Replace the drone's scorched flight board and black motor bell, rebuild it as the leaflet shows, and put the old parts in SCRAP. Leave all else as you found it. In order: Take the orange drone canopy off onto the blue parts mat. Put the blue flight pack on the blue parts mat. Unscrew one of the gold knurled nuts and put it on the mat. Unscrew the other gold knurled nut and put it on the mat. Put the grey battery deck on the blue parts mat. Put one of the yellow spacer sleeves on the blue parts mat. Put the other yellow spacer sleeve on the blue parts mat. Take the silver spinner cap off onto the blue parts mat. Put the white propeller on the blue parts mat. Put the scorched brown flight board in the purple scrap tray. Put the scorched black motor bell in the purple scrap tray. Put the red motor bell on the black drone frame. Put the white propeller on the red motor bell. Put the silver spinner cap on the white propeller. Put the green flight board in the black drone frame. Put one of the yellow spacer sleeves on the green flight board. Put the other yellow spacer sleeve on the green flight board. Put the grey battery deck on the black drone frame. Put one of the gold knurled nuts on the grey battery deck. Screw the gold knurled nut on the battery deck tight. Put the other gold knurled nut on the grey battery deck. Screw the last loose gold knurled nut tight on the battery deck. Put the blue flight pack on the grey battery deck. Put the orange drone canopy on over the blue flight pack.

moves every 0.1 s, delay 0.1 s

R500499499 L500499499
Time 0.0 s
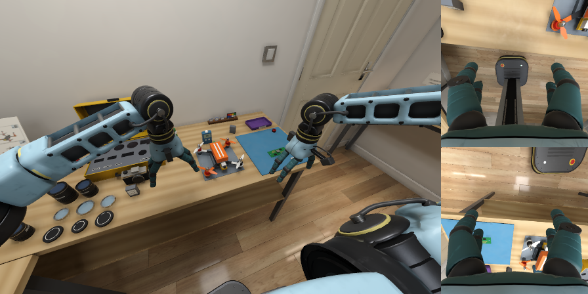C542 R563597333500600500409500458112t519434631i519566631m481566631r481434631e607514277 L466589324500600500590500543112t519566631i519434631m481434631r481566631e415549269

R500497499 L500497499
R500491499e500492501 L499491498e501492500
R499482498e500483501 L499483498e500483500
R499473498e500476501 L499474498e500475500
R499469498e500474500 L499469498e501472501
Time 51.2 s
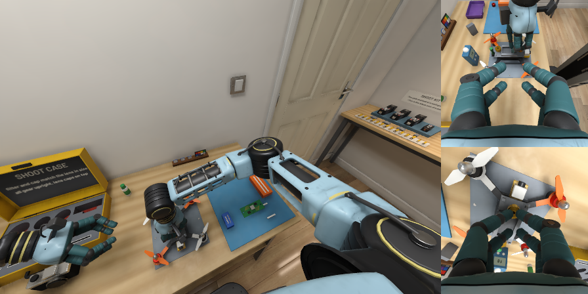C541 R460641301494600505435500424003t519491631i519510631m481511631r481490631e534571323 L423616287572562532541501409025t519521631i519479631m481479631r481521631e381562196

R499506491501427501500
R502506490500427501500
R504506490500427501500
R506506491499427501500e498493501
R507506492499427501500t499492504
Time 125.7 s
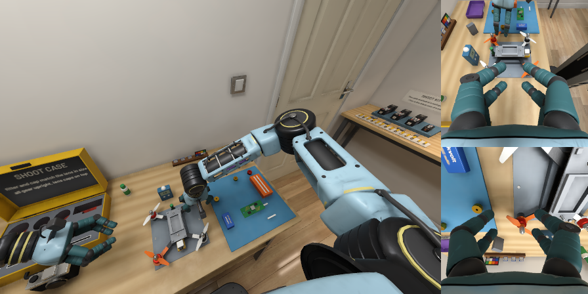C542 R477640324493598517409501459063t519460631i519539631m481539631r481461631e549554328 L423616286572562532541500409025t519521631i519479631m481479631r481521631e381561194

R462496465489500496500e457507490
R469500470492500497500
R479505480494499498500
R489509488
R496508495
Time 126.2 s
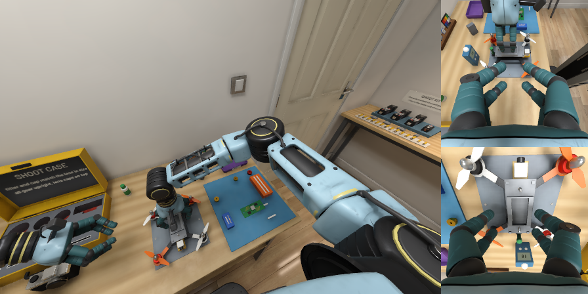C541 R461639310500600501409501459063t519460631i519540631m481539631r481461631e531558324 L423616286572562532541500409025t519521631i519479631m481479631r481521631e381562195

hold
hold
hold
R502507500500501501500
R503514500
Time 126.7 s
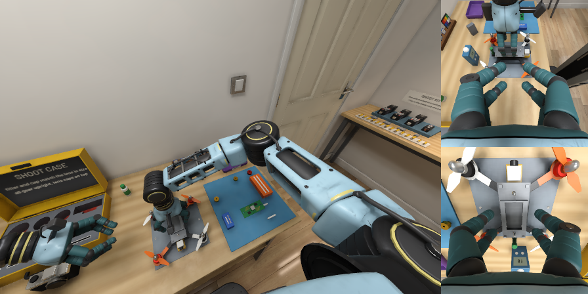C541 R459641308500600500409500459063t519460631i519540631m481539631r481461631e530560323 L423616286572562532541500409025t519521631i519479631m481479631r481521631e381562195

R503518500
R502516499
R501510499
hold
hold
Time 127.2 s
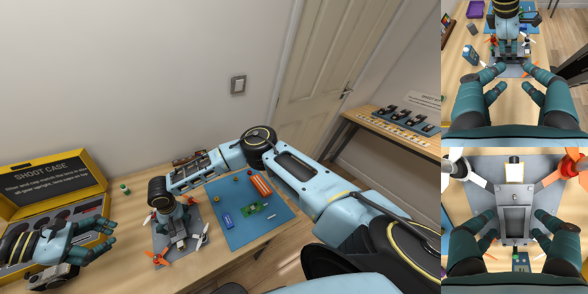C541 R460648308500600500409500460063t519460631i519540631m481539631r481461631e529563322 L423616286572562532541500409025t519521631i519479631m481479631r481521631e381562194

hold
Rt500506500i500494500m500494500r500506500
Rt500512500i500488500m500489500r500511500
Rt500501500i500498500m500498500r500502500
Rt500505499i500492499m500491499r500509499
R502499499t500505499i500492499m500491499r500509499
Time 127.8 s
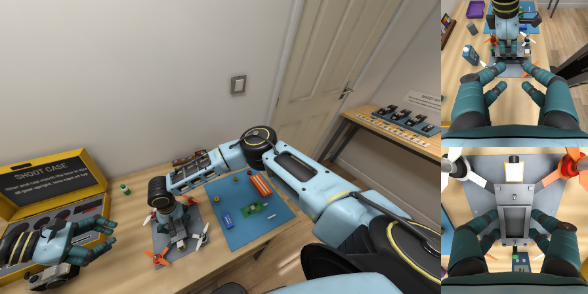C541 R460647308500600500409500460052t519466631i519534631m481534631r481467631e529563322 L423616286572562532541500409025t519521631i519479631m481479631r481521631e381562195

R502494499i500491499
R502487500i500492499m500491499r500509499
R501480500t500505499i500491498m500490498r500510498
R502477500t500506499i500489498m500488498r500511498
R507475500t500507499i500488498m500487498r500513498e507486504
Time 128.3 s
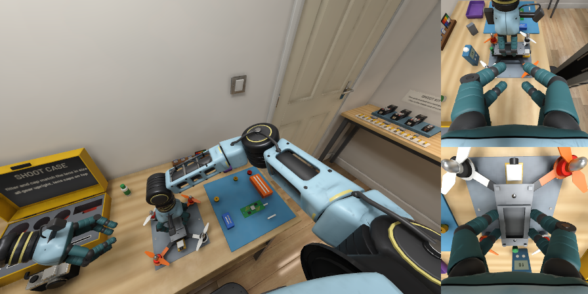C541 R460643308499600500409500459047t519469631i519531631m481531631r481469631e530562323 L423616286572561532541500409025t519521631i519479631m481479631r481521631e381562194

R515475501t500508499i500487497m500486497r500514497e514484506
R530483503t500509499i500486497m500485497r500516497e527487509
R544494505t500510498i500484496m500483496r500517496e540490511
R555504506e547495510 Le500502501
R560509507e552496507
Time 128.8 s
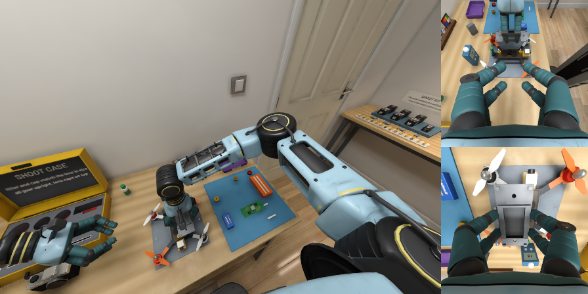C541 R471636310499600500409499459045t519469631i519531631m481531631r481469631e539555326 L423615286572561532541500409025t519521631i519479631m481479631r481521631e381561195

R562511507
R562514507
R561514506
R560515506
R553518505
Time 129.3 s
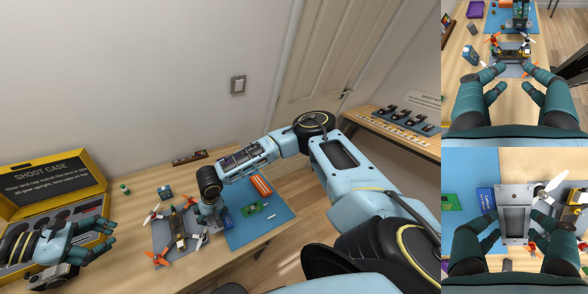C542 R497641313499600500409499459045t519469631i519531631m481531631r481469631e563555327 L423616286572561532541500409025t519521631i519479631m481479631r481521631e381562194

R543522504e533503491
R527525502e517505495
R514524501
R505520500
R502515500
